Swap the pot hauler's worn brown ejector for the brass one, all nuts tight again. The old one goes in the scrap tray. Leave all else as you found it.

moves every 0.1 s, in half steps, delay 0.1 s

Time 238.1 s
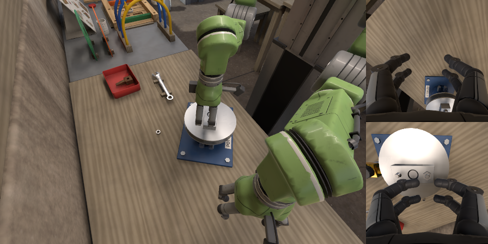C553 R514613342500600500497500400026t519479631i518521631m482521630r482479631e545572410 L534610273500600500401500515069t518542646i518457647m482457646r482543646e585565328

R445494511500424500500
R436498512500410500500
R433504513499402502500
R431512512499400502500
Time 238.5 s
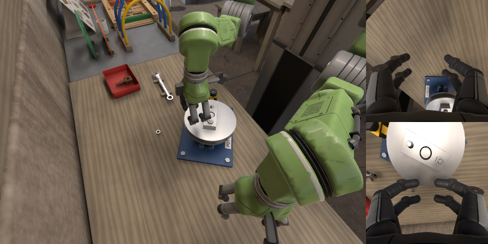C553 R501613344500600500557499418027t519479631i518521631m482521630r482478630e540569408 L534610273500600500401500515069t518542646i518457647m482457646r482543646e585565328

R433518513499402502500
R434524516499402502500
R435534514499406502500
R440552512501412503500
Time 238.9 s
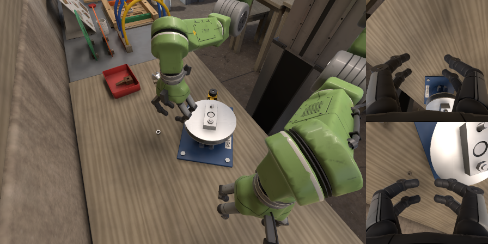C553 R487619347501600500597499476027t519479631i518521631m482521630r482478630e534567407 L534610273500600500401500515069t518542646i518457647m482457646r482543646e586565328

R448570510499422502500
R455586509499434502500
R467586508499450502500
R479576505499468502500
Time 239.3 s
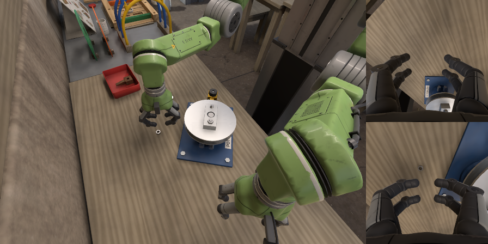C553 R477634348501600500598499521027t519479631i518521631m482521630r482478630e529568405 L534610273500600500401500515069t518542646i518457647m482457646r482543646e586565328

R492558503498482504500
R499538502
R503520504
R503506504
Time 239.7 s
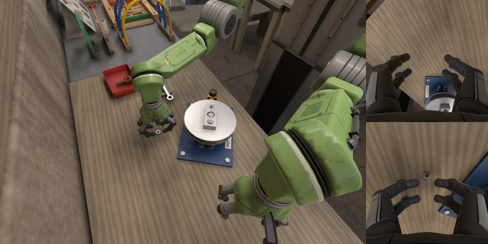C553 R475645348500600500595500532027t519479631i518521631m482521630r482478630e528569404 L534610273500600500401500515069t518542646i518457647m482457646r482543646e586565328

hold
hold
hold
R502508501e497514496 Le497510496
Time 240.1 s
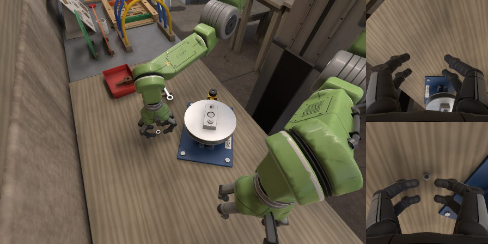C553 R475645349499600500595501532027t519479631i518521631m482521630r482478630e528569404 L534610273500600500401500515069t518542646i518457647m482457646r482543646e586565328

R502516501
R503526499501502498500
R501530498
R502532501
